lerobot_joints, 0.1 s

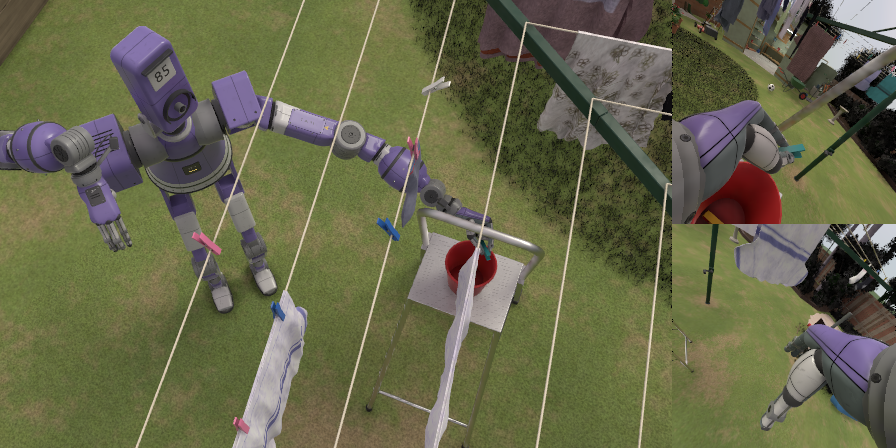R joints 7 138 60 92 121 -92 42, 362 -193 1478, 0 0 -100, 100 0 0, 96, tips 15 -12 123, 21 106 124, 4 106 125, -13 107 122. L joints 77 59 -74 28 136 -3 30, 615 695 1042, 91 -14 -40, -15 -99 1, 0, tips 16 -37 123, 17 -56 125, 7 -46 63, -10 -43 56. Torso joints 501. Camera 1288 44 3038, -42 13 -90, 38 92 -4
{"right_j1.pos": 7.1, "right_j2.pos": 137.9, "right_j3.pos": 60.4, "right_j4.pos": 92.5, "right_j5.pos": 121.2, "right_j6.pos": -91.6, "right_j7.pos": 42.4, "right_grip.pos": 100, "right_thumb_x.pos": 14.9, "right_thumb_y.pos": -12.0, "right_thumb_z.pos": 123.1, "right_index_x.pos": 21.1, "right_index_y.pos": 105.6, "right_index_z.pos": 124.2, "right_middle_x.pos": 3.9, "right_middle_y.pos": 106.3, "right_middle_z.pos": 125.3, "right_ring_x.pos": -12.6, "right_ring_y.pos": 106.7, "right_ring_z.pos": 121.6, "left_j1.pos": 77.2, "left_j2.pos": 58.8, "left_j3.pos": -73.7, "left_j4.pos": 28.2, "left_j5.pos": 135.6, "left_j6.pos": -2.7, "left_j7.pos": 30.2, "left_grip.pos": 0, "left_thumb_x.pos": 16.3, "left_thumb_y.pos": -37.4, "left_thumb_z.pos": 123.5, "left_index_x.pos": 16.7, "left_index_y.pos": -55.5, "left_index_z.pos": 124.9, "left_middle_x.pos": 6.7, "left_middle_y.pos": -45.6, "left_middle_z.pos": 62.9, "left_ring_x.pos": -10.0, "left_ring_y.pos": -42.6, "left_ring_z.pos": 56.0, "t1.pos": 500.7}

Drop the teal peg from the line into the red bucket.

{"right_j1.pos": 7.2, "right_j2.pos": 137.9, "right_j3.pos": 60.4, "right_j4.pos": 92.5, "right_j5.pos": 121.2, "right_j6.pos": -91.6, "right_j7.pos": 42.4, "right_grip.pos": 100, "right_thumb_x.pos": 14.9, "right_thumb_y.pos": -12.0, "right_thumb_z.pos": 123.1, "right_index_x.pos": 21.1, "right_index_y.pos": 105.6, "right_index_z.pos": 124.3, "right_middle_x.pos": 3.9, "right_middle_y.pos": 106.3, "right_middle_z.pos": 125.3, "right_ring_x.pos": -12.6, "right_ring_y.pos": 106.7, "right_ring_z.pos": 121.6, "left_j1.pos": 76.2, "left_j2.pos": 56.9, "left_j3.pos": -77.3, "left_j4.pos": 25.3, "left_j5.pos": 135.0, "left_j6.pos": -6.2, "left_j7.pos": 33.1, "left_grip.pos": 0, "left_thumb_x.pos": 24.0, "left_thumb_y.pos": -76.7, "left_thumb_z.pos": 100.3, "left_index_x.pos": 24.5, "left_index_y.pos": -17.3, "left_index_z.pos": 99.9, "left_middle_x.pos": 6.7, "left_middle_y.pos": -45.0, "left_middle_z.pos": 63.2, "left_ring_x.pos": -9.9, "left_ring_y.pos": -42.6, "left_ring_z.pos": 56.0, "t1.pos": 500.7}
